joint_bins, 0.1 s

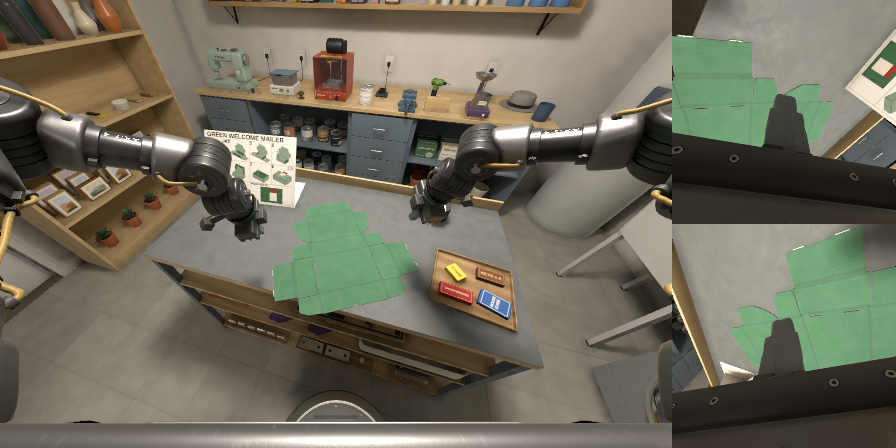R joints 108 33 -124 100 -50 -6 59, 619 -238 214, 35 11 -93, -93 -10 -36, 0. L joints 108 30 -123 112 -57 -16 88, 567 224 208, 37 -1 -93, 92 16 37, 0. Torso joints 827. Base. Head 0 47. Camera 133 0 702, 68 0 -73, 0 -100 0

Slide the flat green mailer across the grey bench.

116 120 128 105 136 135 114 1 117 122 128 115 132 125 126 0 128 128 128 128 128 128
